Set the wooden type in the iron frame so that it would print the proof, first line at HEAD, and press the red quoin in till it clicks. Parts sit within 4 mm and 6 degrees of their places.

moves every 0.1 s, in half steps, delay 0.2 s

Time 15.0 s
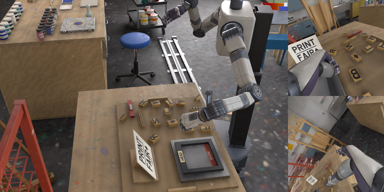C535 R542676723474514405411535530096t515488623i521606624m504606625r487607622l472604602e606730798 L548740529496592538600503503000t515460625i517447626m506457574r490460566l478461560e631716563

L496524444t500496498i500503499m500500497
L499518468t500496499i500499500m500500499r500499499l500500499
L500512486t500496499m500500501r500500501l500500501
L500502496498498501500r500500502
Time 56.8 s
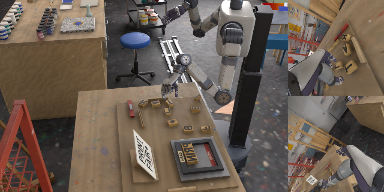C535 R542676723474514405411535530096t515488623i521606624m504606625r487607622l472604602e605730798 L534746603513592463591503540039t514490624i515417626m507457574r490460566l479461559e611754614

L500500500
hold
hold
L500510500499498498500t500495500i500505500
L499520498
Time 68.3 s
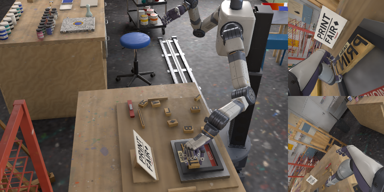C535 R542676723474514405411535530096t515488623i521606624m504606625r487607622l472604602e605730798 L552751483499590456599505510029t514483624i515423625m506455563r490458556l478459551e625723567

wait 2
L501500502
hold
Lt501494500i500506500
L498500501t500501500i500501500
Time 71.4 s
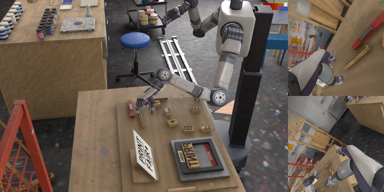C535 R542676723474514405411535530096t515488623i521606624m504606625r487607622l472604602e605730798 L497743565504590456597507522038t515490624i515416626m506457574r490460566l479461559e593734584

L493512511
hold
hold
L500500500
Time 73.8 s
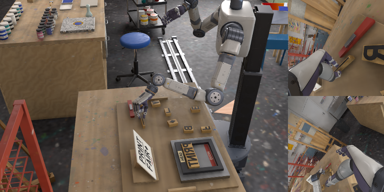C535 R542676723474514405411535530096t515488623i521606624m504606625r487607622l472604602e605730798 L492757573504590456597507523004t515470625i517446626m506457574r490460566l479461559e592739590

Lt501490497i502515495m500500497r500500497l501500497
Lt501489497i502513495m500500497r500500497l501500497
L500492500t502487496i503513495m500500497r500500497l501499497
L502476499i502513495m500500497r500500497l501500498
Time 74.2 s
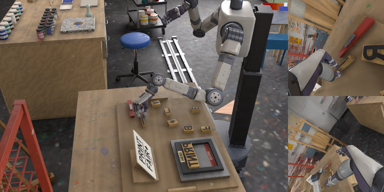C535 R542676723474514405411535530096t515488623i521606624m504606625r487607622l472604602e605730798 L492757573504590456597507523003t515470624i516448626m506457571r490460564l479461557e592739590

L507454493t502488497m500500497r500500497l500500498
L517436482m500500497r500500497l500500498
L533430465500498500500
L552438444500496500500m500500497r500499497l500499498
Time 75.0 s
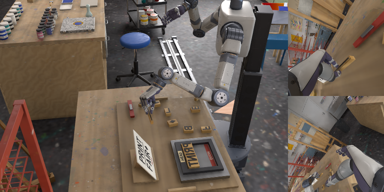C535 R542676723474514405411535530096t515488623i521606624m504606625r487607622l472604602e605730798 L504740561505590456596507526003t515470624i516448626m506456565r490459557l479459552e596735582

L577494419499492498500
L577496419500492500500r499499499
L578500421500492500500
L577500419500492500500
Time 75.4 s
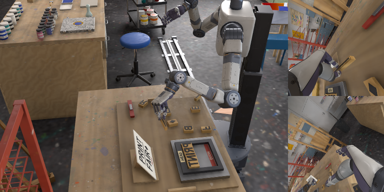C535 R542676723474514405411535530096t515488623i521606624m504606625r487607622l472604602e605730798 L519738545508590456595507531003t515470624i517448626m506456563r490458557l478459551e610734577

L577502419499490498500
L577502419499490498500
L576506422499492498500
L576508422500492500500
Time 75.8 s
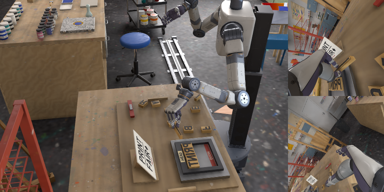C535 R542676723474514405411535530096t515488623i521606624m504606625r487607622l472604602e605730798 L535738529510590457593507537003t515470624i517448626m506456563r490458556l478458551e622734577

L576510422500492500500
L577512419500492500500
L573514424500492500500
L565520431500492500500
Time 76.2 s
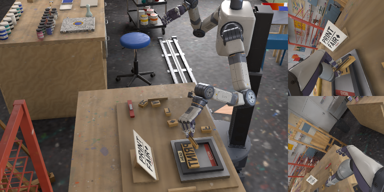C535 R542676723474514405411535530096t515488623i521606624m504606625r487607622l472604602e605730798 L551740513513590458591507542003t515470624i517448626m506456563r490458556l478458551e630734577

L553522446
L538524462497498499500
L521518477497498499500
hold
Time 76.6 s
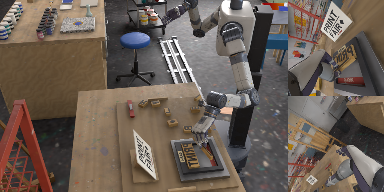C535 R542676723474514405411535530096t515488623i521606624m504606625r487607622l472604602e605730798 L563744501514590459589507545003t515470624i517448626m506456563r490458556l478458551e636733578

hold
hold
hold
L498506501
L498514501500498500500
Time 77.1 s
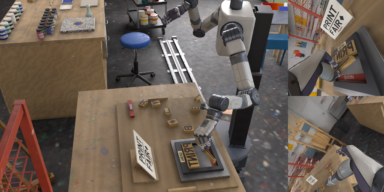C535 R542676723474514405411535530096t515488623i521606624m504606625r487607622l472604602e605730798 L565746499515589458588507546003t515470624i517448626m506456563r490458556l478458551e637733579

L498522501
L498522501500504500500t502486496i502511496m500499500r500499500
L497518499500516500500
L496514500500526500500
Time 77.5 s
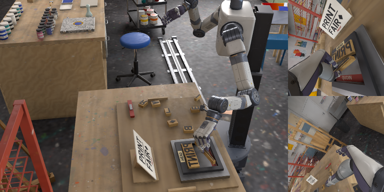C535 R542676723474514405411535530096t515488623i521606624m504606625r487607622l472604602e605730798 L565749499515589458588507547003t515470624i517449626m506455563r490458556l478458551e637734579

L493508500500532500500
L491506501501534502500
L493504500501530502500
L494504501500522500500
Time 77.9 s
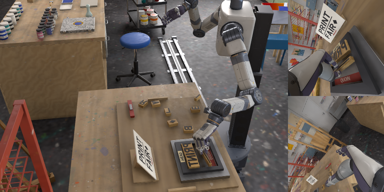C535 R542676723474514405411535530096t515488623i521606624m504606625r487607622l472604602e605730798 L563751499508589456595507530004t515470624i517449625m506455563r490457556l478458551e640733579

L496502500
L498502501500504500500
L500502500
hold
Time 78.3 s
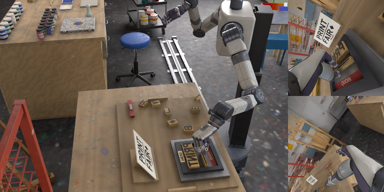C535 R542676723474514405411535530096t515488623i521606624m504606625r487607622l472604602e605730798 L562752499502590455598507518004t515470624i517449625m506455563r490457556l478458551e642730577

hold
hold
Lt502493498i501505498
Lt501500500i500499500
Lt500502500i500498501
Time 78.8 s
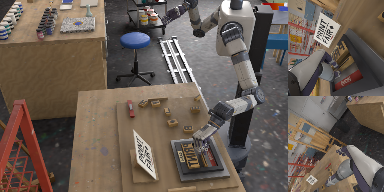C535 R542676723474514405411535530096t515488623i521606624m504606625r487607622l472604602e605730798 L562752499501590456598507518004t515471625i517449625m506455563r490457556l478458551e642730577

L500500500501500502500t500503500i499495502
L502498499504500514500t500508500i498485501m500501503r500501502l500501501
L506494499509502530500t500509499i498481499m500501506r500502504l500501504
L511496498512504546500t500503500i499487499m500502507r500501503l500501503
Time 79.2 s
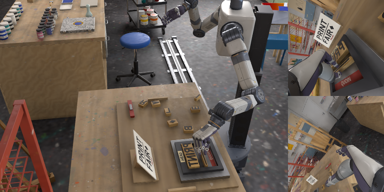C535 R542676723474514405411535530096t515488623i521606624m504606625r487607622l472604602e605730798 L562752499500590456598508518009t515474625i517446626m506455563r490457556l478459551e642730577

L514498496515506559500t500496500i499495500m500500504r500501506l501501505
L516502495518508562500t500493500i500501500m500499503l501501504
L514502496515510559500m500500502r500501505l501501504
L507502496511508547500m500500502r500500502
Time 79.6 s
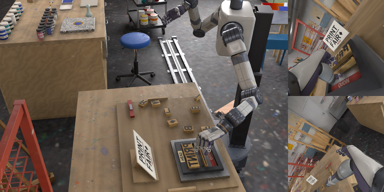C535 R542676723474514405411535530096t515488623i521606624m504606625r487607622l472604602e605730798 L563751499469588464591539517019t515478625i515431626m506456570r490459562l478460556e643735583

L496500498506506532500m500500502r500500502
L486500500503504517500m500500502r500500501l500500501
L480500498m500500502
L479500497
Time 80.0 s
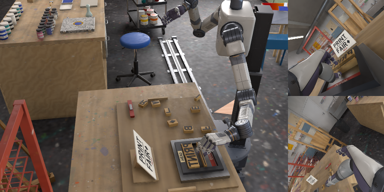C535 R542676723474514405411535530096t515488623i521606624m504606625r487607622l472604602e605730798 L563751499443577472577562515015t515474624i515432625m506456572r490460566l479461559e638740588

L480500498m500500501
L483500499
L486500500
L489500497
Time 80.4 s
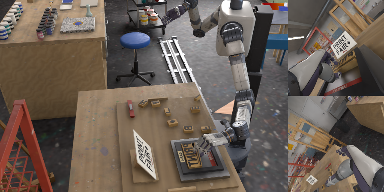C535 R542676723474514405411535530096t515488623i521606624m504606625r487607622l472604602e605730798 L559751498442577473576563515015t515474624i515432625m506456574r490460566l478461560e635740587

L492500498
hold
L498500501
hold
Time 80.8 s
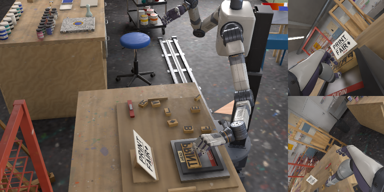C535 R542676723474514405411535530096t515488623i521606624m504606625r487607622l472604602e605730798 L557751498442577473576563515015t515474624i515432625m506456574r490460566l478461560e634740586

Lt500499500
hold
L501492502502500499500t500512500i499488500
L503476505504498500500t500515500
L508464516513492499500t500512500i500491500
L515462535530482495500t500503500
L524470553545470493500
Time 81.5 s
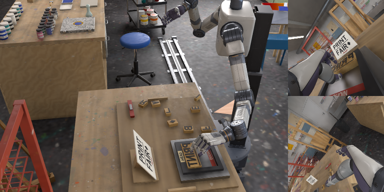C535 R542676723474514405411535530096t515488623i521606624m504606625r487607622l472604602e605730798 L557749498442577473576563516028t515483625i515423626m506456574r490460566l478461560e635740586

L530478566554460492500e548510539
L532490574556454491500e534518547
L533496576555448489500e517522550
L533500576550444490500
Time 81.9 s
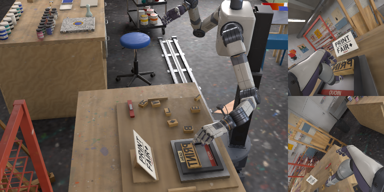C535 R542676723474514405411535530096t515488623i521606624m504606625r487607622l472604602e605730798 L561743508449585485573551545033t515486625i515421626m506456574r490460566l478461560e644740591

L535502579546440490500
L537506583541436491500
L539510584536434494500
L536516584528436496500
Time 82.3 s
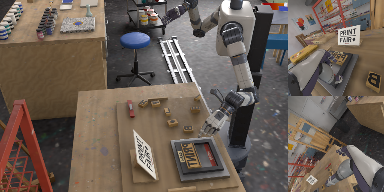C535 R542676723474514405411535530096t515488623i521606624m504606625r487607622l472604602e606730798 L568743524458591498550525583033t515486625i515421626m506456574r490460566l478461560e646745602

L533522579522440498500
L526526564515452498500
L518530543509468499500
L510528524504484500500
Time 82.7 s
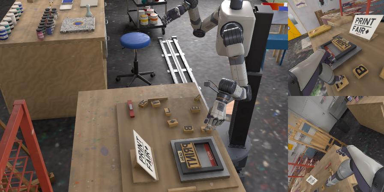C535 R542676723474514405411535530096t515488623i521606624m504606625r487607622l472604602e606730798 L576746541460592498509506599033t515486625i515421626m506456574r490460566l478461560e641752618

L504516510
hold
hold
L498512501t500494500i500505500e508498502
